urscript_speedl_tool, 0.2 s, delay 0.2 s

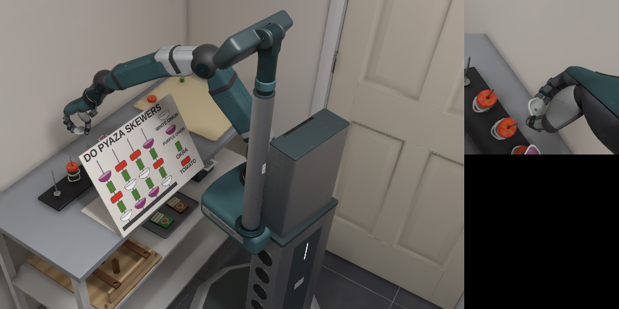R -455 1161 1415, 0 100 0, -96 0 28, 32, tips 15 21 124, 21 68 126, 4 68 125. Base. Camera 1345, 3 66 75, 100 -5 0

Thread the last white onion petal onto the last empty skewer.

speedl(in_tool([0.231, 0.053, 0.019, -0.01, 0.03, -0.35]), a=5)
rq_move(209)
set_thumb([0.000, 0.000, 0.000])
set_index([0.000, 0.000, 0.000])
set_middle([0.000, 0.000, 0.000])
set_base([0.000, 0.000, 0.00])
